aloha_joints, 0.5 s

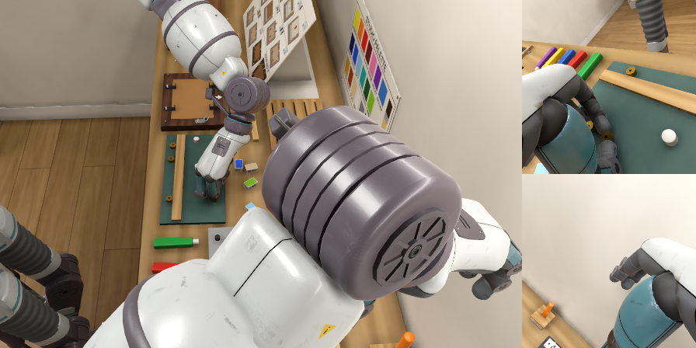R joints 26 75 20 111 76 -95 16, 517 -570 541, 0 0 -100, 100 0 0, 119, tips 21 -14 152, 30 130 154, 6 130 155. L joints 73 33 -100 94 -72 62 92, 477 19 6, -1 -1 -100, 73 68 -2, 2, tips 24 -41 133, 27 -72 134, 9 -55 80. Torso joints 564. Base. Camera 285 -734 988, 25 60 -76, 94 -34 4
[1.280, 0.581, -1.738, 1.633, -1.260, 1.084, 1.598, 0.02, 0.024, -0.041, 0.133, 0.027, -0.072, 0.134, 0.009, -0.055, 0.080, 0.447, 1.303, 0.348, 1.944, 1.335, -1.662, 0.271, 1.00, 0.021, -0.014, 0.152, 0.030, 0.130, 0.154, 0.006, 0.130, 0.155, 0.564, 0.000, 0.000, 0.000]

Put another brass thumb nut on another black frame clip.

[1.302, 0.615, -1.724, 1.661, -1.247, 1.096, 1.615, 0.00, 0.025, -0.044, 0.132, 0.027, -0.070, 0.134, 0.009, -0.055, 0.080, 0.448, 1.305, 0.346, 1.945, 1.336, -1.662, 0.273, 1.00, 0.021, -0.014, 0.152, 0.030, 0.130, 0.154, 0.006, 0.130, 0.155, 0.564, 0.000, 0.000, 0.000]
